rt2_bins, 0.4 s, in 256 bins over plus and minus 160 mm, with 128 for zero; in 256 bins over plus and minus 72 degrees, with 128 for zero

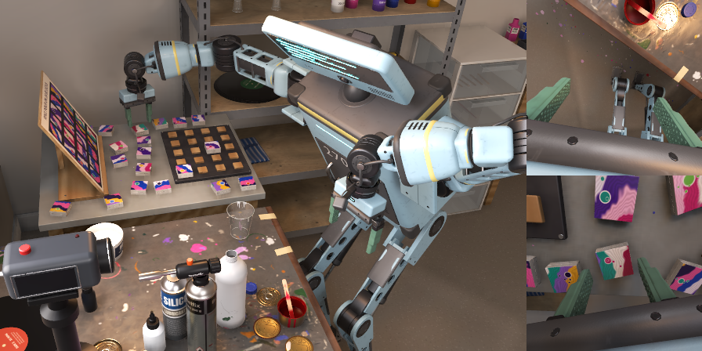R 378 -743 47, 0 0 -100, 100 -7 0, 60. L 324 219 212, 0 -2 -100, 0 -100 2, 110. Base. Camera 1082 816 1026, -52 -63 -58, -80 60 5

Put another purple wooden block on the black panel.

0 128 127 109 128 128 129 178 128 128 128 128 128 128 0 128 128 128
